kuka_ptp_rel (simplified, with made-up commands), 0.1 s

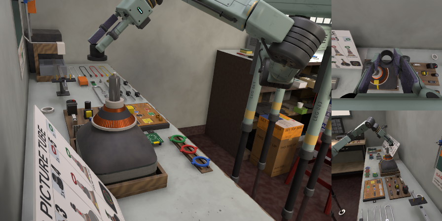R joints -36 110 67 95 102 81 -52, 842 -167 1107, 69 -15 -71, -22 -98 0, 34. Torso joints 592. Base. Camera 1146 447 1209, -61 -70 -38, -77 63 8

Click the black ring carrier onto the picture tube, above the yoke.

PTP_REL {A1 -2.24, A2 -0.54, A3 -0.45, A4 2.17, A5 0.22, A6 0.00, A7 -0.72}
GRIP(24.8)
